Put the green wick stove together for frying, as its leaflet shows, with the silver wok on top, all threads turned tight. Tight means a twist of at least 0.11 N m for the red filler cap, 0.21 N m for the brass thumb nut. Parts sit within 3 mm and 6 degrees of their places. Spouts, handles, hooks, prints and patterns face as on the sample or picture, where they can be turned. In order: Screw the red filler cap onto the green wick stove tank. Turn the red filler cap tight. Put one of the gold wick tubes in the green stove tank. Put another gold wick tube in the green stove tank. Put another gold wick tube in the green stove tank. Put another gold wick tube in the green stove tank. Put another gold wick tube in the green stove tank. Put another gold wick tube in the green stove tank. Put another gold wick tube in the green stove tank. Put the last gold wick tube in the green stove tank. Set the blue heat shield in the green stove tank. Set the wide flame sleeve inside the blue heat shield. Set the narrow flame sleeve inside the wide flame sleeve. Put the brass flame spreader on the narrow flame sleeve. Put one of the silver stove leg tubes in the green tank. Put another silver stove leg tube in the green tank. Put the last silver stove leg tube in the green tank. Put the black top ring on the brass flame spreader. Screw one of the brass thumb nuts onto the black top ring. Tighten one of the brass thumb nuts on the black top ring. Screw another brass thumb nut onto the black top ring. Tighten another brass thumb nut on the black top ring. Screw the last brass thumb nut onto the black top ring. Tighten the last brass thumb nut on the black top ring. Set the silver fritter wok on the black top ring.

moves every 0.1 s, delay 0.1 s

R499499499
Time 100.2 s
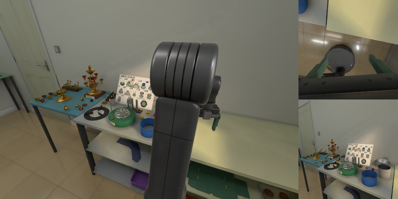C528 R564606379500600500600500491110e517514307 E505528

R499498499
R500492499e500493500
R500485500e500485501
R499479500e500480500
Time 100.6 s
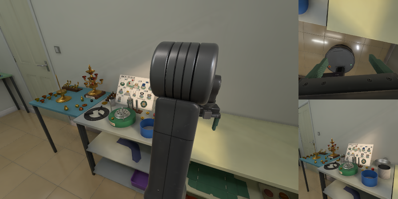C528 R564606379500600500600500491110e517515307 E505528

R499475499e499479499
R500474499e499479498
R500478499e500480500
R499480499e500480500
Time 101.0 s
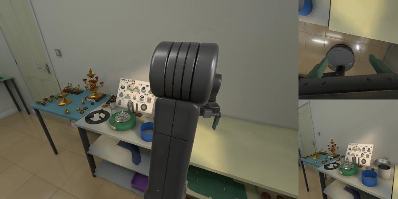C528 R565604379500600500600500491110e516515307 E505528

R499480499e500480500
R499480500e500480500
R500480500e500480500
R500480499e500480500
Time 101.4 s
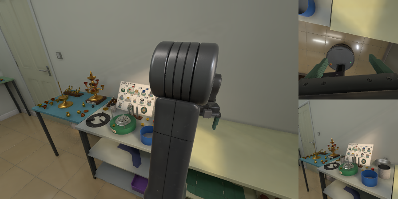C528 R564604379500600500600500491110e516515307 E505528

R500480499e500480500
R499481499e500480500
R499484500e501480502
R499490499e501485502
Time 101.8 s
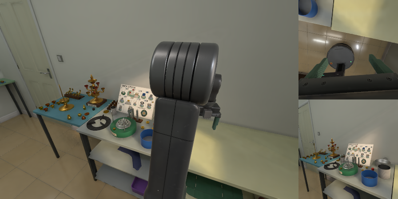C528 R564605379500600500600500491110e516515307 E505528

hold
hold
hold
hold
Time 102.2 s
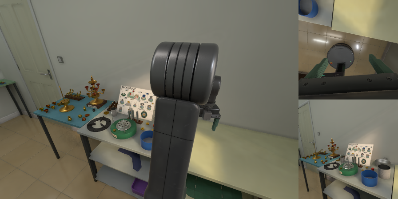C528 R564606379500600500600500491110e517514307 E505528

hold
R489501500
R477503499
R464505499
R454506499
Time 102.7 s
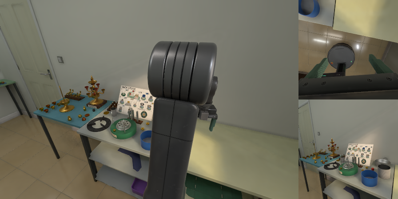C528 R560607379500600500600500491110e515513306 E505528

R448508498
R447508498
R448508499
R450507499
